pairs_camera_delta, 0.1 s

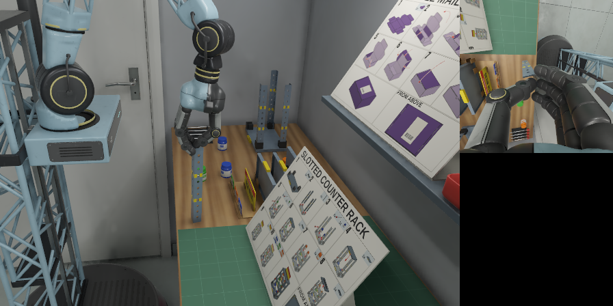R -97 -25 1005, -22 88 42, -96 -13 -23, 0, tips 0 -10 174, 30 4 176, 0 10 179, -30 1 174. Base. Camera 1509, 3 -89 -45

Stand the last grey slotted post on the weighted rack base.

position x=+1 y=-7 z=-2 grip=+1 thumb thumb_x=+0 thumb_y=+18 thumb_z=-9 index index_x=+0 index_y=-6 index_z=-3 middle middle_x=+0 middle_y=-20 middle_z=-9 ring ring_x=+0 ring_y=-4 ring_z=-2 | base forward=+0 left=+0 turn_left=+0.0
